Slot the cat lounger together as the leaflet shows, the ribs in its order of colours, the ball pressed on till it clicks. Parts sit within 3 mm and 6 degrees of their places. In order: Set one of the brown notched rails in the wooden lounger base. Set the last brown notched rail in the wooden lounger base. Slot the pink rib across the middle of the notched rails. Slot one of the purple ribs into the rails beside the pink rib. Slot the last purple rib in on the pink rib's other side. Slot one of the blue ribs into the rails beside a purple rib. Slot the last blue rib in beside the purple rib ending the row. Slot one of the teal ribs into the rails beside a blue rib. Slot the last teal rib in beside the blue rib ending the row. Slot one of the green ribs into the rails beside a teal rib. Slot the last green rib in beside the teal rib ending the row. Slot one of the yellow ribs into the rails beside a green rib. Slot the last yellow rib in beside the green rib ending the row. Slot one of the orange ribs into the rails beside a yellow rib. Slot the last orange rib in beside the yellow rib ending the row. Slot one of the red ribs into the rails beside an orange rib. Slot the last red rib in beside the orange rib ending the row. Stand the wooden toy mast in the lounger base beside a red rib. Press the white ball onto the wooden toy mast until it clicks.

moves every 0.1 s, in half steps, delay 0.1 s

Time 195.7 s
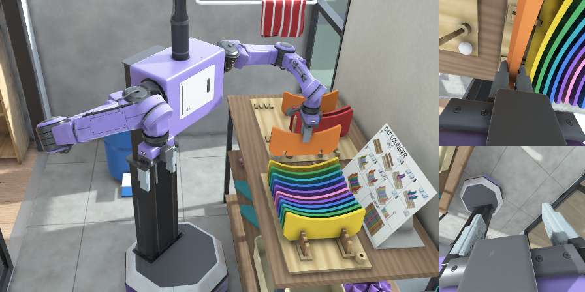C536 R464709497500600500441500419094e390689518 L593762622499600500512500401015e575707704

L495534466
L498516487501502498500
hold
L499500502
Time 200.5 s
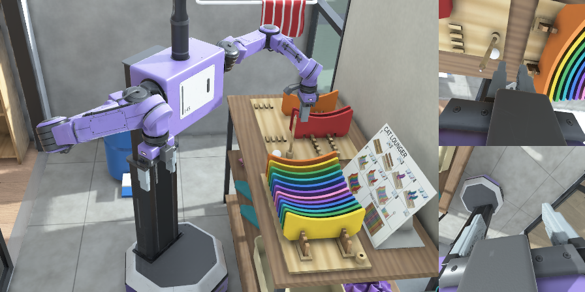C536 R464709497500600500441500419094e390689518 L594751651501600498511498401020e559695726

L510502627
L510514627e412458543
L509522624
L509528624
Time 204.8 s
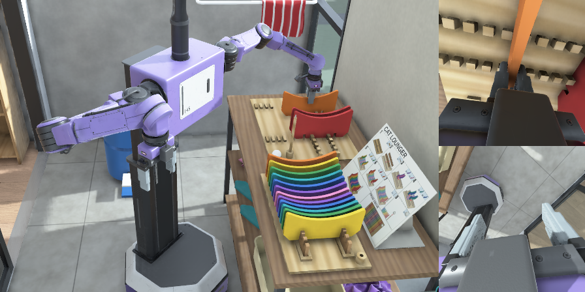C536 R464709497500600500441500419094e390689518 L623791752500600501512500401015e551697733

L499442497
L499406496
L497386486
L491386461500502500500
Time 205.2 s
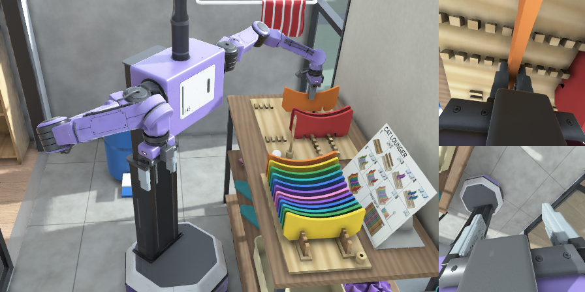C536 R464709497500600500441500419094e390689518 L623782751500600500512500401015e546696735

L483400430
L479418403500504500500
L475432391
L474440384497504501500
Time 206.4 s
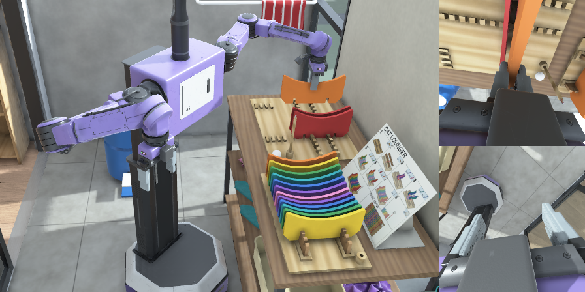C536 R464709497500600500441500419094e390689518 L611742699501600501506501400015e537689739

L471458375499504502500
L471460375499506502500
L471464375
L471474373497504501500
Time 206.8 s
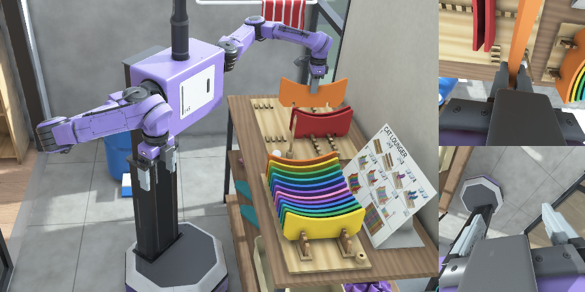C536 R464709497500600500441500419094e390689518 L606735676501600501503501400015e547690735

L471486373500504500500
L471502373500506500500
L469512372
L471520373498504499500
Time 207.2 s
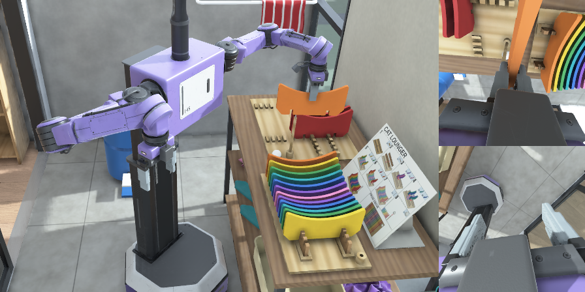C536 R464709497500600500441500419094e390689518 L600731653500600501500501400015e561694725

L471524373498504499500
L471526373498504499500e561526407
L471528373497504501500e555532394
L471530375498504499500
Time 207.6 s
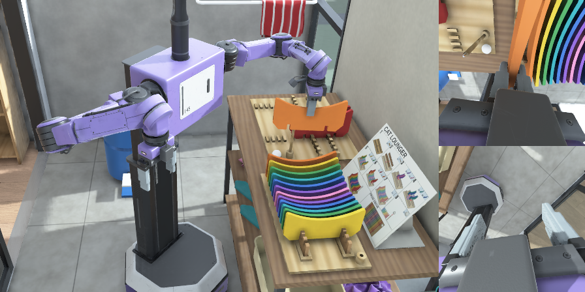C536 R464709497500600500441500419094e390689518 L595735630501600501498501400015e573698709

L471530375498504499500
L471530375500504500500e530522386
L471528375500504500500e522522385
L473528374498504499500e513522381
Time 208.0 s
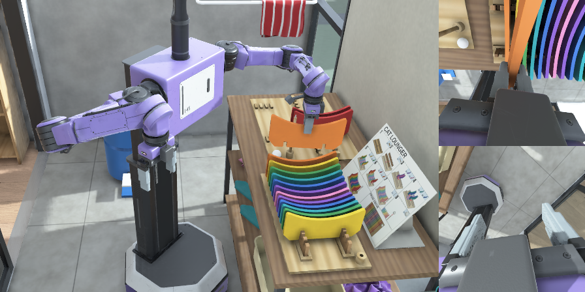C536 R464709497500600500441500419094e390688518 L590741607500600501495501400015e581703688

L473530374498506499500e503520380
L473530374e493520383
L471528379498504499500e484520384
L478524396
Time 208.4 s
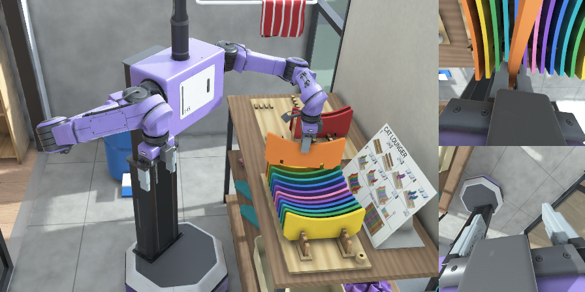C536 R464709497500600500441500419094e390689518 L585746584500600501492501400015e582706666

L484518420498504499500
L493512455498502499500
L498506482
hold
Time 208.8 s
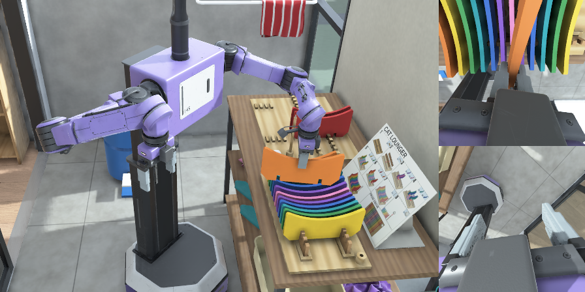C536 R464710497500600500441500419094e390689518 L581750568500600501490501400015e579708651

hold
hold
hold
B500500494
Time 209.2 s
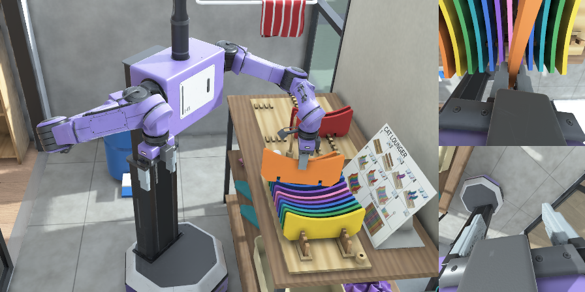C536 R464709497500600500441500419094e390689518 L581750568500600500491500400015e579708651

B500500484
B500500471
R496500501 L496498499 B500500460
B500500450
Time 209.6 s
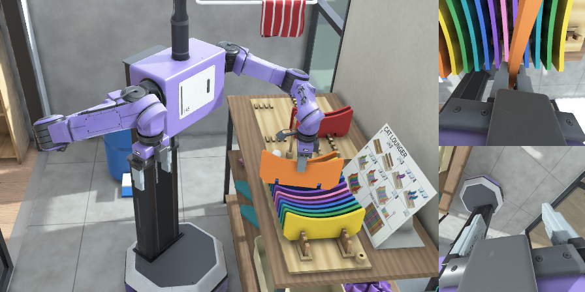C536 R458709497500600500438500422094e385689521 L578750563500600500486500401015e580708646

L497498497 B500500441
B500500433
R497500501 L498498499 B500500427
B500500423
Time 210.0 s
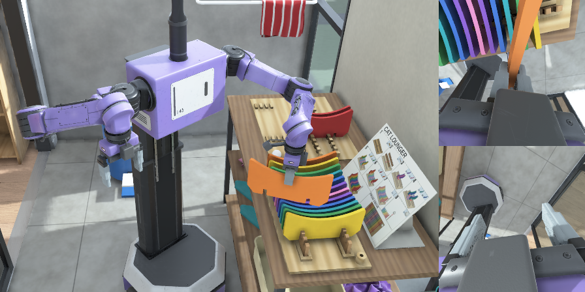C536 R435709500500600500426500433094e367689536 L565750544500600500470500405015e580708625

B500500421
B500500420
L500500500 B500500420
B500500423
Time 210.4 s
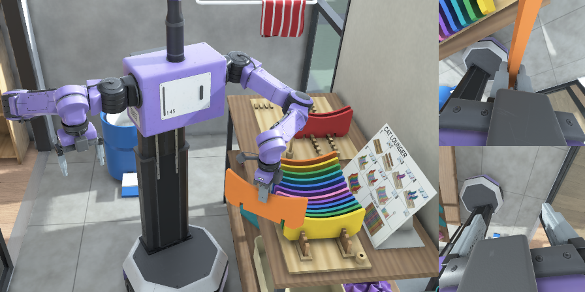C536 R405710509500600500412500452094e347689560 L541750522500600500449500414015e575708598

B500500428
B500500435
R502498501 B500500442
B500500451
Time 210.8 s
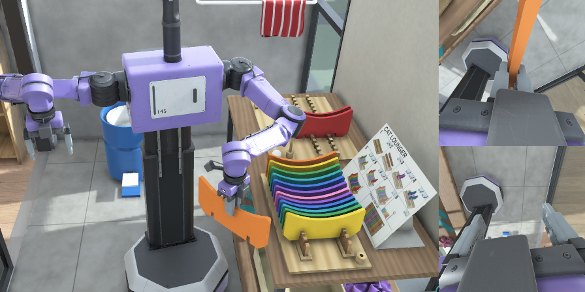C536 R380710524500600500404500472094e335689586 L515750507501600500432500427015e565708574

B500500461
R503500499 L504500501 B500500472
B500500484
R505500498 L506500502 B502500495
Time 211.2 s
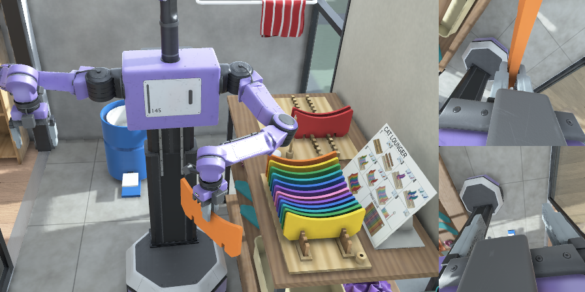C536 R367709534500600500401500484094e330689602 L500750501501600500423500436015e557708561

B509500500
B521500501
B535500500
B546500500
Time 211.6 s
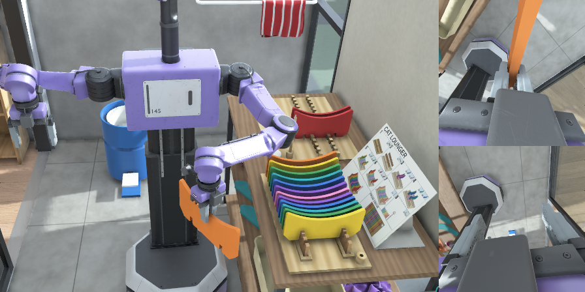C536 R367709533500600499401500485094e330689599 L499749499500600499423500437015e557708557

B554500500
R500502494 B561500500
B565500500
L500498500 B565500499
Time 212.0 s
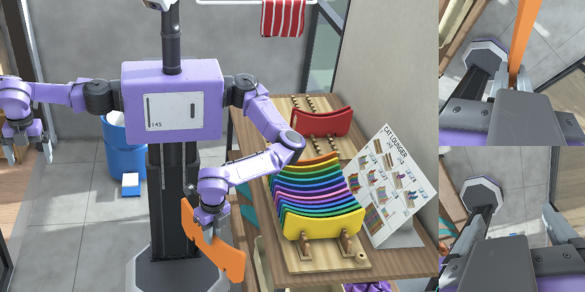C536 R370710509500600500401500485094e333689577 L503750475500600500423500437015e561708535

B563500499
B559500500
B553500500
B543500500
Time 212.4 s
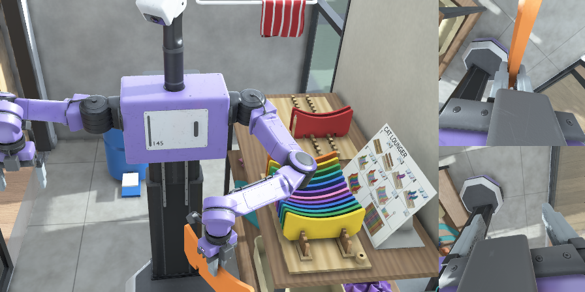C536 R374710482500600500401500485094e337689550 L507750448500600500422500437015e564708508

B532500500
B519500500
B507500501
B500500506
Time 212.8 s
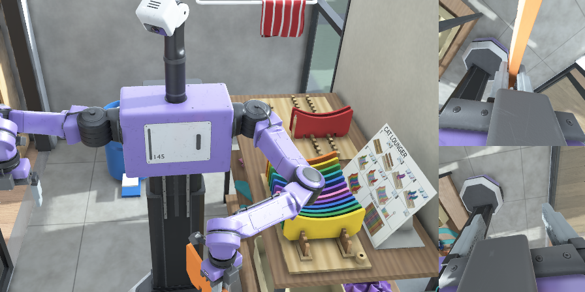C536 R377710467500600500401500485094e340689536 L509750433500600500422501437015e566708494

B499500515
B499500526
R504500495 L505502498 B500500536
R506500494 B500500545
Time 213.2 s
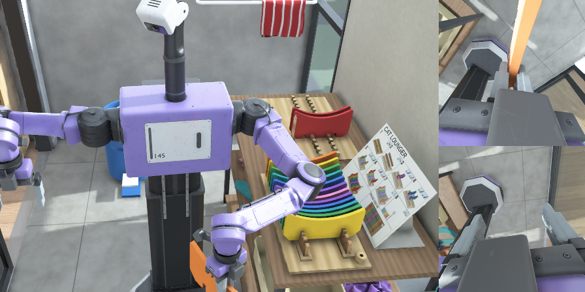C536 R380709466500600499402500481094e341689531 L513749437501600500425500434015e569708498

L504500499 B500500553
B500500560
R501498503 B500500566
L501500503 B500500572
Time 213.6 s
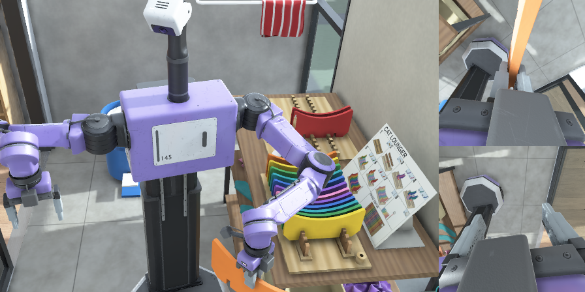C536 R397709452500600500406500467094e348689511 L533750444500600500436500423015e579708513

B500500577
L504500501 B500500580
B500500582
B500500583
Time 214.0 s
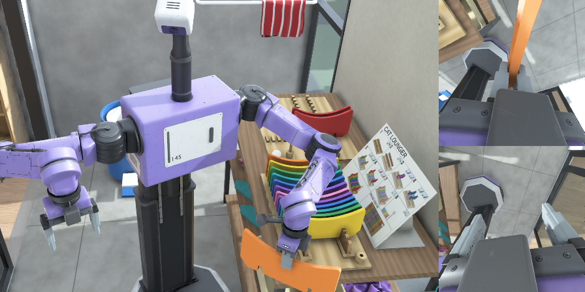C536 R424709438500600500415500447094e363689485 L559750461500600500454500411015e588708539

B500500582
B500500580
R500500500 B500500578
B500500575
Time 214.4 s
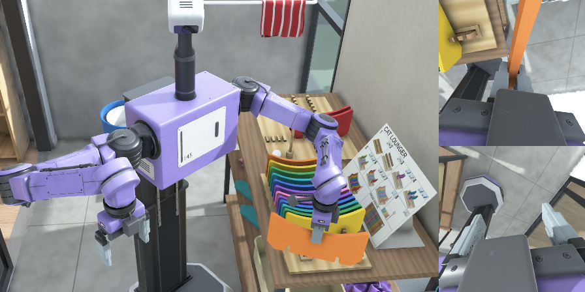C536 R456709431500600500431500428094e385689462 L581750486500600500477500403015e591708568

B500500569
B500500563
R497500501 L498500499 B500500556
B500500548
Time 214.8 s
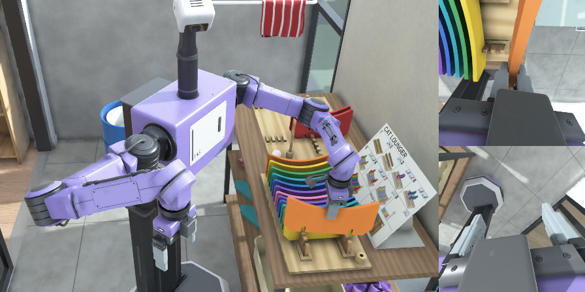C536 R484709431500600500447500415094e409689446 L596750510500600500498500400015e588708593

B500500539
R496500499 L499498497 B500500529
B500500520
B500500510
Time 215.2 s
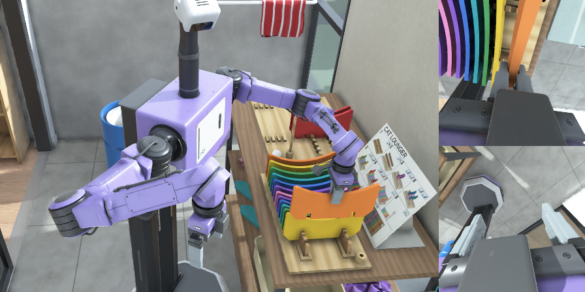C536 R500709434500600500458500409094e424689440 L601750526500600500510500401015e583708607

R496500499 L497500497
hold
hold
hold
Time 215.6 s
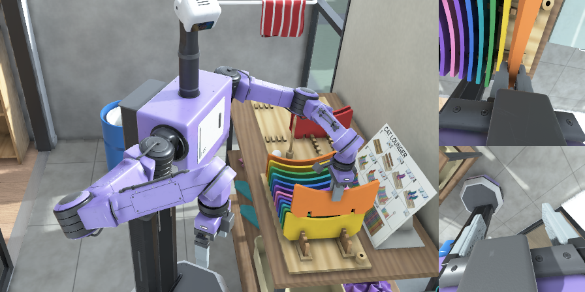C536 R502709434500600500460500409094e425689439 L602750528500600500512500401015e583708608

hold
L500520500
L498544499
L498572499e490542503
